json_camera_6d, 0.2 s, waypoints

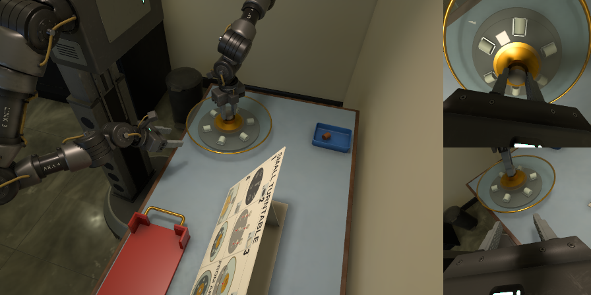R -161 -35 1067, 65 1 76, 61 58 -54, 66. L 26 -126 1179, 3 66 75, 85 -41 33, 34. Base. Camera 1665, -3 -66 -75
{"right": {"position": [-0.161, -0.035, 1.067], "rotation": [0.448, -0.812, -0.374, 0.611, 0.583, -0.535], "gripper": 0.066}, "left": {"position": [0.026, -0.126, 1.179], "rotation": [-0.524, -0.631, 0.572, 0.851, -0.410, 0.327], "gripper": 0.034}, "base": [0.000, 0.000, 0.000]}

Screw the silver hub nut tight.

{"right": {"position": [-0.161, -0.035, 1.067], "rotation": [0.445, -0.811, -0.379, 0.612, 0.585, -0.533], "gripper": 0.066}, "left": {"position": [0.026, -0.126, 1.179], "rotation": [-0.060, -0.750, 0.659, 0.998, -0.064, 0.018], "gripper": 0.023}, "base": [0.000, 0.000, 0.000]}
